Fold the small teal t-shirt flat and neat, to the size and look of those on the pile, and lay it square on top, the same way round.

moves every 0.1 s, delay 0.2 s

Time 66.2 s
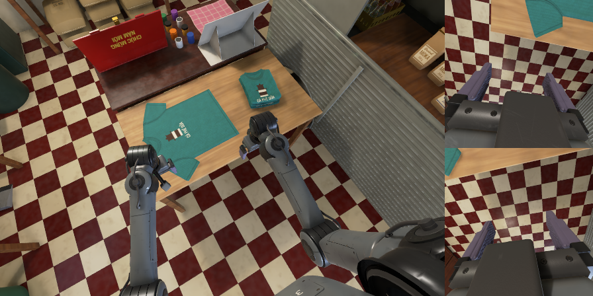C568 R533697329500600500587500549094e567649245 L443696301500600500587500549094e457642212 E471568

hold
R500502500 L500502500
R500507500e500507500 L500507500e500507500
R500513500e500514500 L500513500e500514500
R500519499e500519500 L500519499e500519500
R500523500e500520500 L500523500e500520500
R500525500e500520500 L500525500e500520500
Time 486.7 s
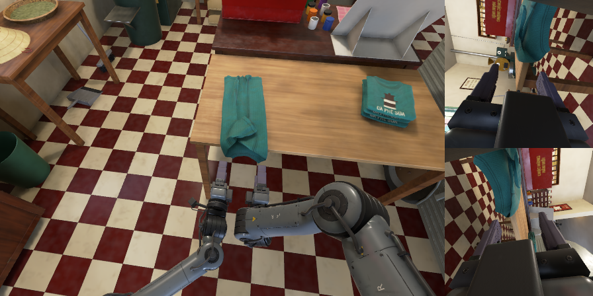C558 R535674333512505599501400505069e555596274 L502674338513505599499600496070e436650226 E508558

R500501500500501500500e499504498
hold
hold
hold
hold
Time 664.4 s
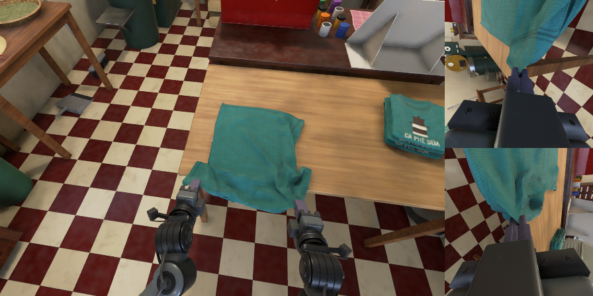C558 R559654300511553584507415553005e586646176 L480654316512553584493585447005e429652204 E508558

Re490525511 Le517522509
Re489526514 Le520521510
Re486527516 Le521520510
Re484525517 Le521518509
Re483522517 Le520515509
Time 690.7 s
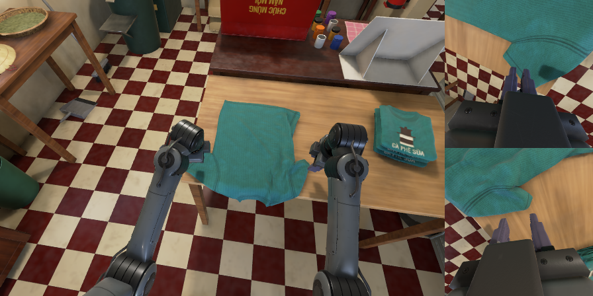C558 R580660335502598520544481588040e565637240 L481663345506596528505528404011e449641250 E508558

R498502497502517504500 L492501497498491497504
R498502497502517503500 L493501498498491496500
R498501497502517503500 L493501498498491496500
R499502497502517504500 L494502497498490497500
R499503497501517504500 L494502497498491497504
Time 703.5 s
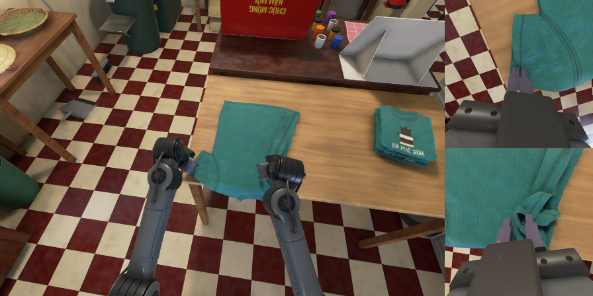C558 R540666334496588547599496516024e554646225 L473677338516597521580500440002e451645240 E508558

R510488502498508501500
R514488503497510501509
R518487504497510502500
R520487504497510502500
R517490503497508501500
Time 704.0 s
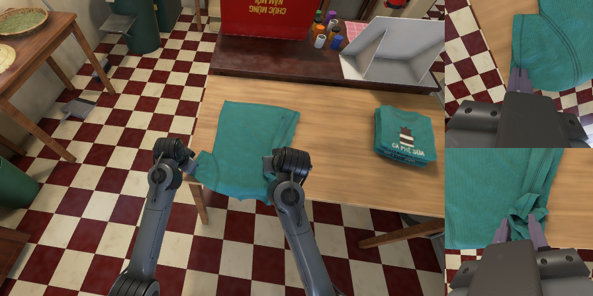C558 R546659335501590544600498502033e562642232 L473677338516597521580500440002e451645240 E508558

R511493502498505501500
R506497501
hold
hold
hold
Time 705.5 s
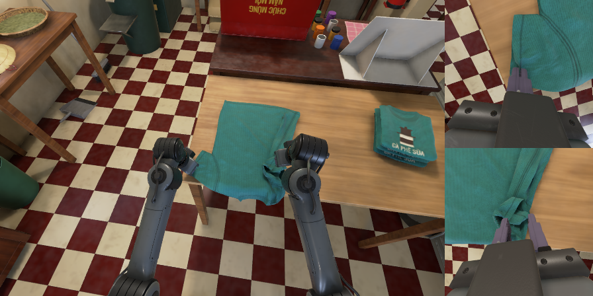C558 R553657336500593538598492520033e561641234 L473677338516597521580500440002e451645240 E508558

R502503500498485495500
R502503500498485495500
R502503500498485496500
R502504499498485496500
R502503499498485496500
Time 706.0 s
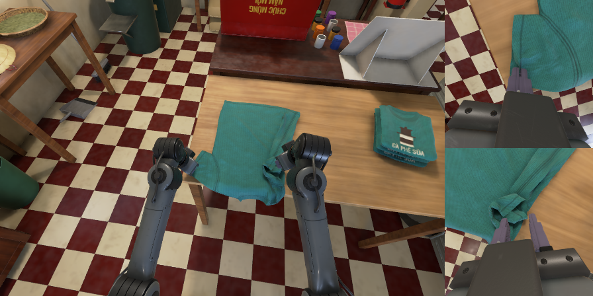C558 R554659336497594534587486547036e558641235 L473677338516597521580500440002e451645240 E508558

R502503499498485496500
R503503500499485496500
R503503500499485496500
R502503499498485496500
R502503500498486496500
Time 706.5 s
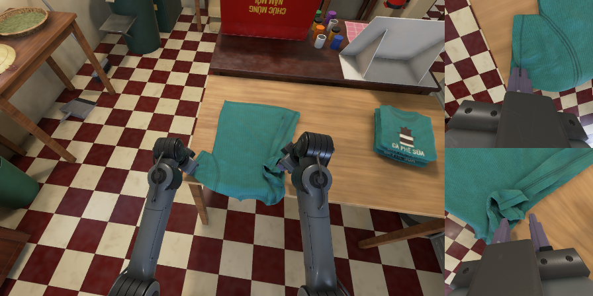C558 R556660336495595530568481571036e556641235 L473677338516597521580500440002e451645240 E508558

R503504500498486496500
R502504499498485496500
R502503499498485496500
R502502500498485496500
R502502500499486496500
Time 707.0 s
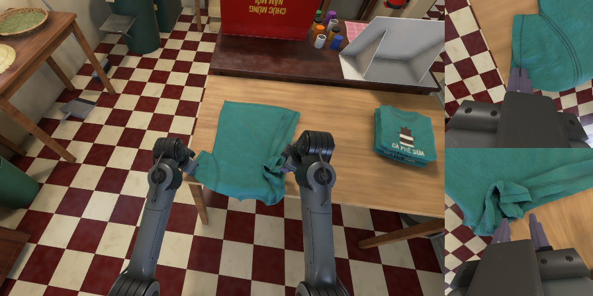C558 R557662336495597524543480588036e555640237 L473677338516597521580500440002e451645240 E508558

R502503500499488497500
R502503499499490497500
R502502499499492497500
R502501500499494498500
R501501500499496499500
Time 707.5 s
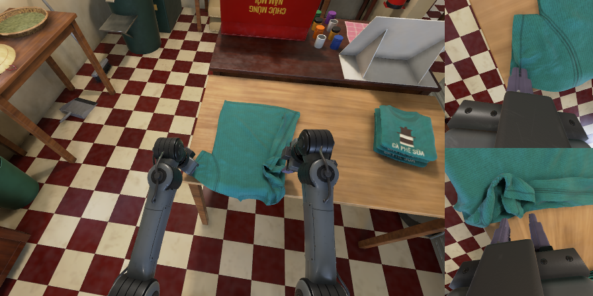C558 R558664335496598521521480596036e555639238 L473677338516597521580500440002e451645240 E508558

hold
hold
hold
R500502500500499500500
R499504500500498500500
R499507501499497500500
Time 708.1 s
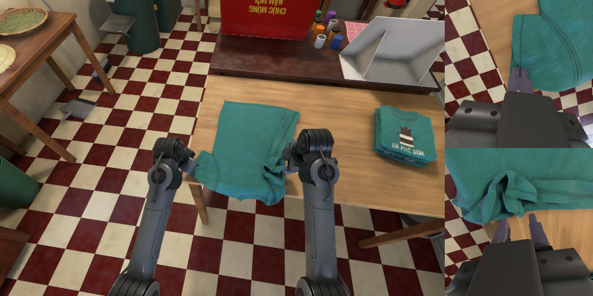C558 R558664335496598520517481597036e555639239 L473677338516597521580500440002e451645240 E508558

R499509501499496499500
R499509501499496499500
R499509500499496500500
R499509501499495500500
R499509501499495499500
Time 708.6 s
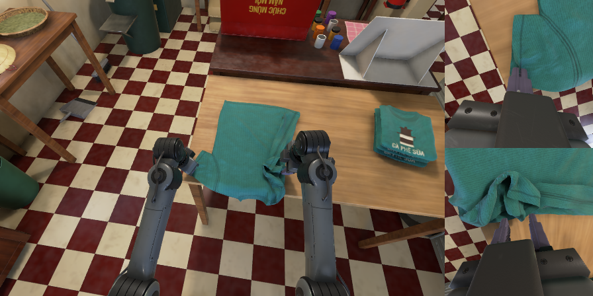C558 R558668336496598518511482598036e555639239 L473677338516597521580500440002e451645240 E508558

R499507501500497499500
R499505500500498500500
R500503500
hold
hold
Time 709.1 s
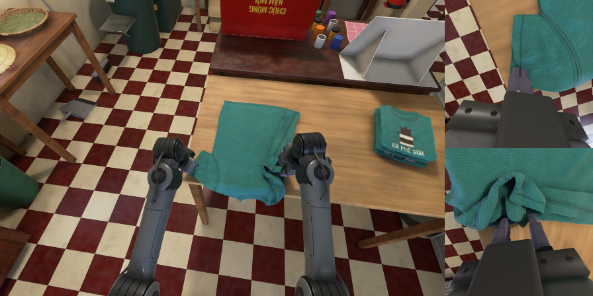C558 R557672336495598517504483599036e555639239 L473677338516597521580500440002e451645240 E508558

R500500500500500500490
hold
hold
hold
hold
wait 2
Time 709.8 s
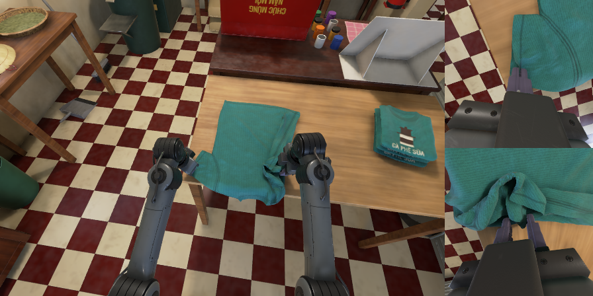C558 R557672336495598517504483599026e555639239 L473677338516597521580500440002e451645240 E508558

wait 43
R500500500500500500490
R500501500
hold
hold
R500500500500500500497
hold
R500500500500500500493
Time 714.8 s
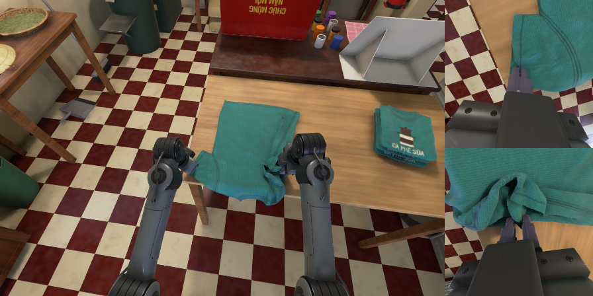C558 R557673336495598517504483599013e555639239 L473677338516597521580500440002e451645240 E508558

R500500500500500500493
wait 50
R500501500
hold
hold
hold
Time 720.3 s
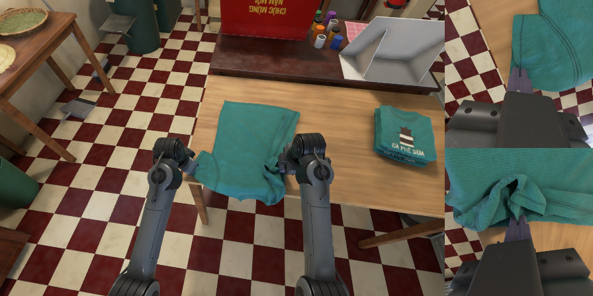C558 R557673336495598517504483599004e555639239 L473677338516597521580500440002e451645240 E508558

R500498499
R500495499
R499491498501499499500
R498488498
R498487497501500500500
R497485497502500500500
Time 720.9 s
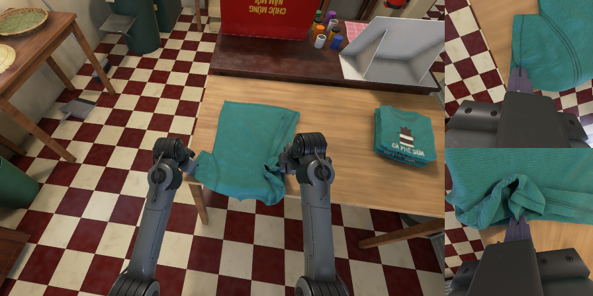C558 R557670336496598518503482598004e555639239 L473677338516597521580500440002e451645240 E508558

R497484497502499500500e501501497
R496485496501499499500
R496485496501499499500
R495484496
R494483496501500500500
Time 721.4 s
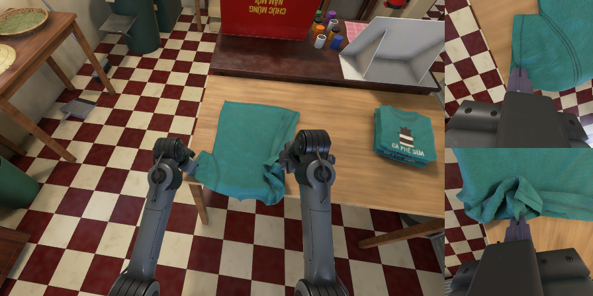C558 R555662334496598520502480598004e555639238 L473677338516597521580500440002e451645240 E508558

R493483496502500499500
R493484495502499499500
R493485495
R494488497
R496492499501500500500
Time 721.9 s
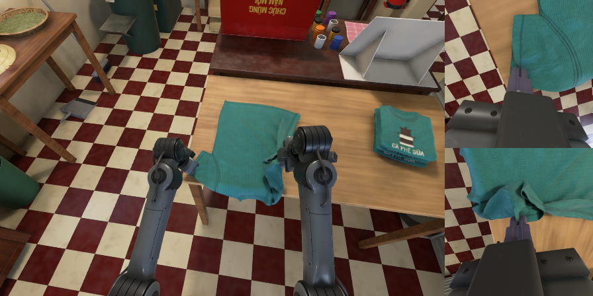C558 R551652331497597523500477597004e554639238 L473677338516597521580500440002e451645240 E508558

R498496499
hold
hold
hold
hold
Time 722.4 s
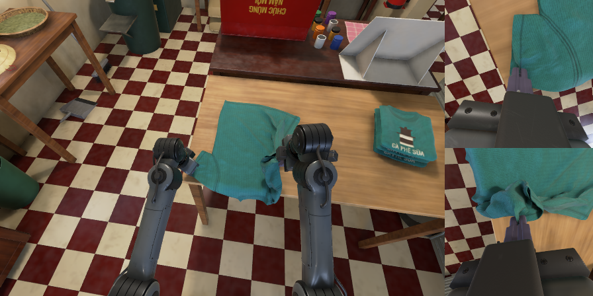C558 R550649331497597524500476597004e553639238 L473677338516597521580500440002e451645240 E508558

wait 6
R498500501
R495500501
R491500502
R487501503
R486501503501500500500
R485502503
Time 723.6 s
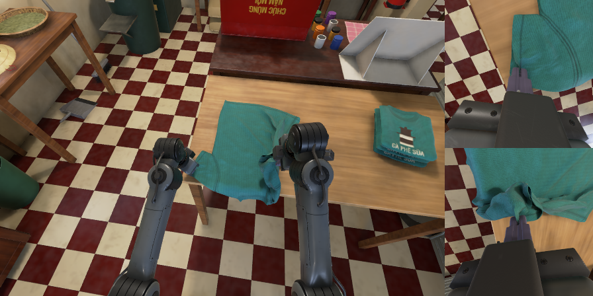C558 R546650331497597524500476597004e553639238 L473677338516597521580500440002e451645240 E508558

R485502503501500500500
R485502503
R486503502501499500500
R486505502500499499500
R486507502500499499500
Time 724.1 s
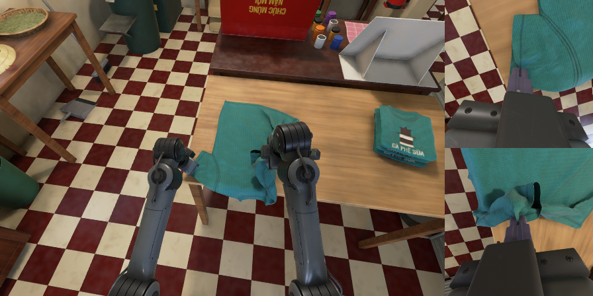C558 R538651333497597526500474597004e551639239 L473677338516597521580500440002e451645240 E508558

R486508502500499499500
R487509501500499499500
R489510502500499499500
R492508501
R494505501500499500500
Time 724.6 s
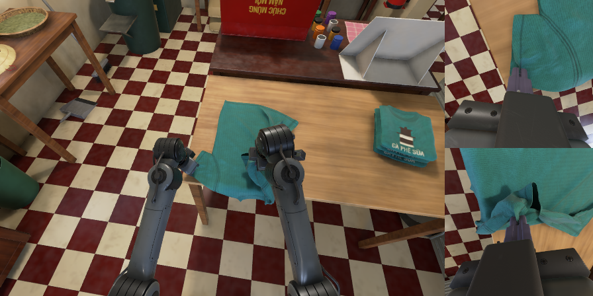C558 R531656334499597526497474597004e551638239 L473677338516597521580500440002e451645240 E508558

hold
hold
R500500500
hold
hold
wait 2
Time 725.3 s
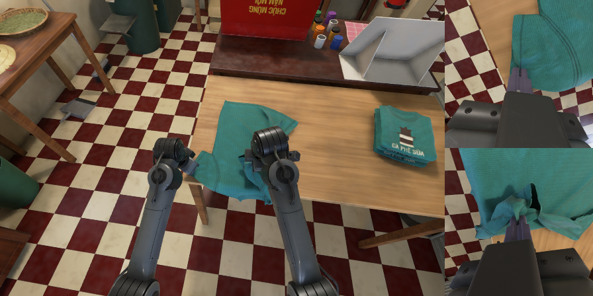C558 R529657334499597526497474597004e550638239 L473677338516597521580500440002e451645240 E508558

hold
R501500502501501500500
R502500504501503501500
R503500507501505501500
R504499510501506502500
R505500511501507503500
R505500512501508503500
R505500512501508502500
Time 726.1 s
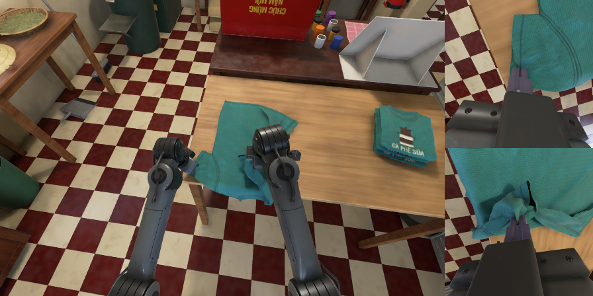C558 R531657338499596527505473596004e551637241 L473677338516597521580500440002e451645240 E508558

R505500512502508502500
R505502512501509503500
R505503511501510504500
R505504512501510504500
R506506511500511503500
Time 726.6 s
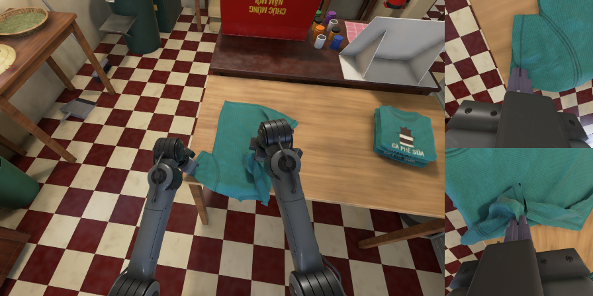C558 R534658345498596529522472593004e551634245 L473677338516597521580500440002e451645240 E508558

R505506511501510503500
R504506510501509503500
R503505507500507502500
R502503504500505501500
R501501502
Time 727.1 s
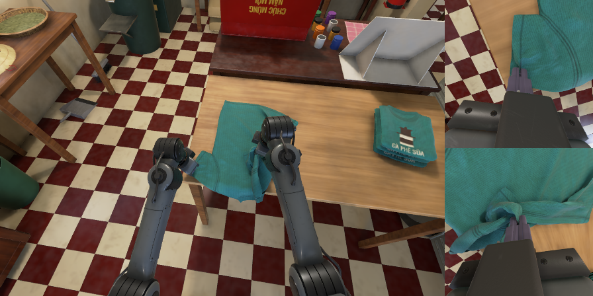C558 R536661350498595531541473587004e551632248 L473677338516597521580500440002e451645240 E508558

hold
hold
hold
R502498499
R503496497
R504494494
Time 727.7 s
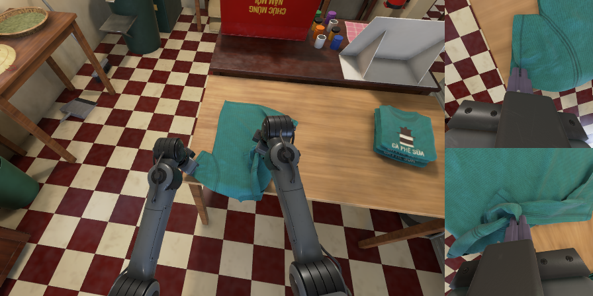C558 R537661351498595531544473586004e552632248 L473677338516597521580500440002e451645240 E508558

R506492492499500500500
R508490490
R510489489499500499500
R512489487499500499500
R514489486499500499500
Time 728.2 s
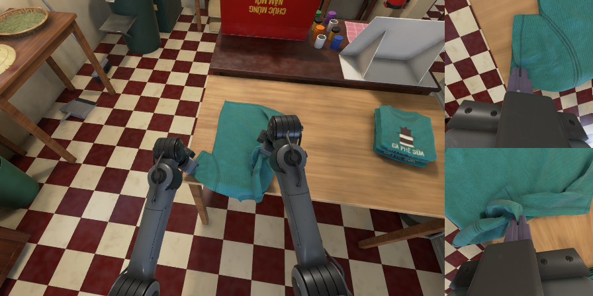C558 R541656346499595530544474586004e554634246 L473677338516597521580500440002e451645240 E508558

R516491486
R516494486498500500500
R517496485498501499500
R519499485498501498500
R521501484498501498500
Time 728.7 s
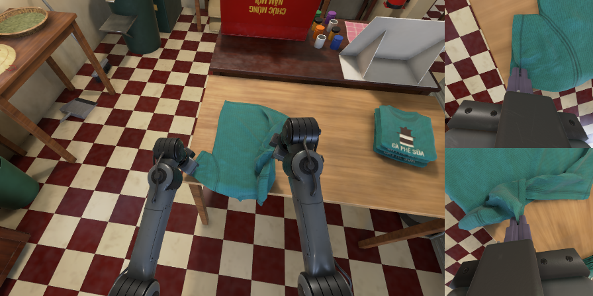C558 R549652338500596528544475586004e557637241 L473677338516597521580500440002e451645240 E508558

R523502484499501498500
R524503484499501498500
R524503484498502498500
R524504485498502498500
R524504487498501498500
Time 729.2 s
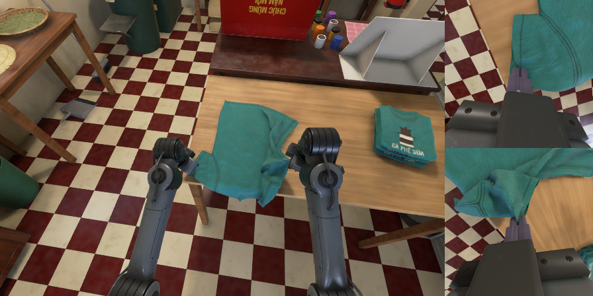C558 R562653329505597525545476586004e563641235 L473677338516597521580500440002e451645240 E508558

R522505490498501498500
R520505492499502497500
R519507493499502497500e514502493
R518509493498502497500
R517511494498501497500
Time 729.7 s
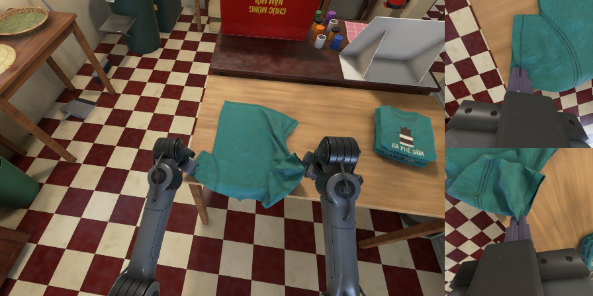C558 R574656324510597522546476585004e569643231 L473677338516597521580500440002e451645240 E508558

R516512495498501498500
R514512496499502498500 L500500500
R512512496499502498500
R510511497499501498500
R508509499499500498500
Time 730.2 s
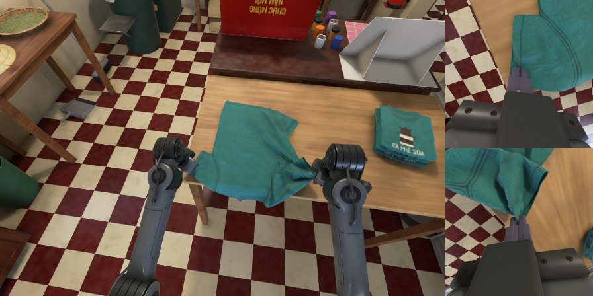C558 R583662321515597519548476585004e573643227 L473677338516597521580500440002e451645240 E508558

R505506499
R503504499500501499500
R502503499
hold
hold
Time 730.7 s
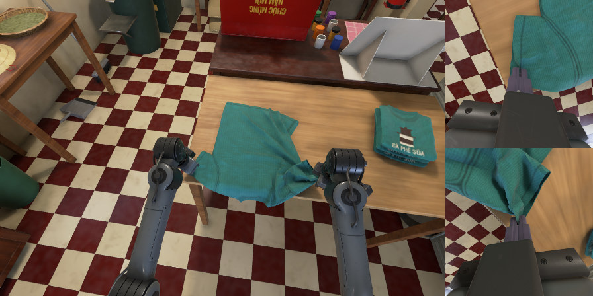C558 R585665320517597518548476584004e575644226 L473677338516597521580500440002e451645240 E508558

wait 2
R501502501
R502504501
R504507501
R505509501500501501500
R505509501
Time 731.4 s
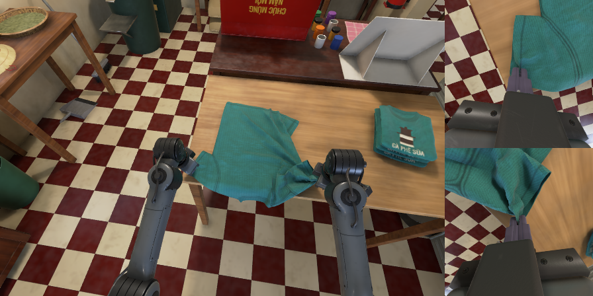C558 R586667321517597518548476584004e575644225 L473677338516597521580500440002e451645240 E508558

R505509501500501500500
R505510501
R505510502500502500500
R504507502
R503504501
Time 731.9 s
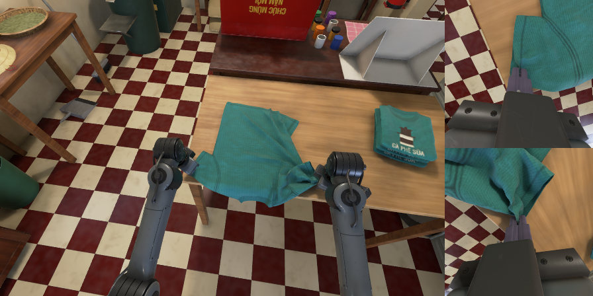C558 R589672321517597518550476583004e574644225 L473677338516597521580500440002e451645240 E508558

R502503500
hold
hold
hold
hold
